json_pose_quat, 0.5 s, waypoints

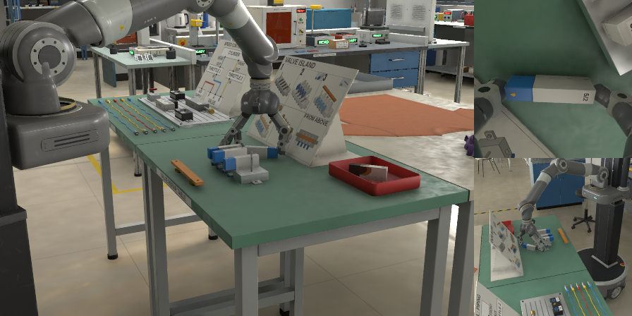R 763 103 834, 0 0 -100, -56 83 0, 94, tips 0 -63 176, 30 113 167, 0 55 178, -30 109 169. Camera -409 -1048 1289, 65 70 -29, 73 -69 -1
{"arm": {"position": [0.763, 0.103, 0.834], "rotation": [0.000, 0.291, -0.957, 0.000], "gripper": 0.094, "thumb": [0.000, -0.063, 0.176], "index": [0.030, 0.113, 0.167], "middle": [0.000, 0.055, 0.178], "ring": [-0.030, 0.109, 0.169]}}

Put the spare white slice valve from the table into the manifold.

{"arm": {"position": [0.763, 0.103, 0.847], "gripper": 0.078, "thumb": [0.000, -0.052, 0.176], "index": [0.030, 0.105, 0.172], "middle": [0.000, 0.037, 0.177], "ring": [-0.030, 0.100, 0.174]}}
